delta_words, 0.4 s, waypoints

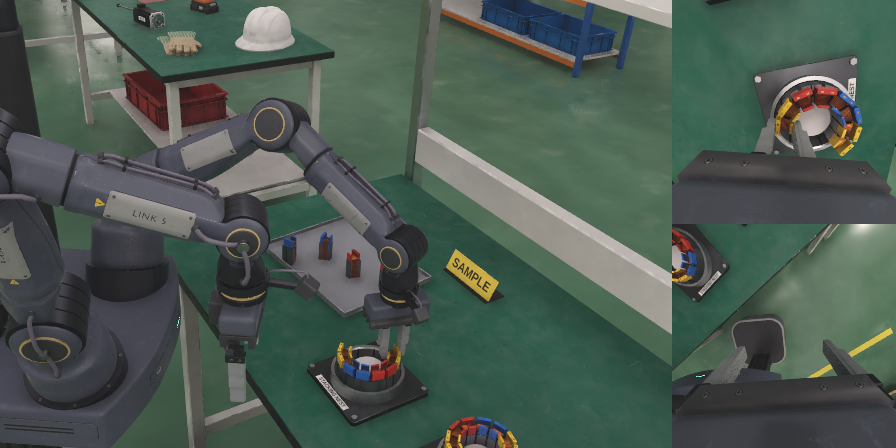R -98 714 809, 0 100 0, -5 0 -100, 110. L 143 909 1081, 0 100 1, -96 0 -27, 23. Base. Camera 980, 2 51 86, 100 -4 0

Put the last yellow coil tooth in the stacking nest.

R right 0 tipaway 0 L right 0 tipaway 0 open 14 B500500500
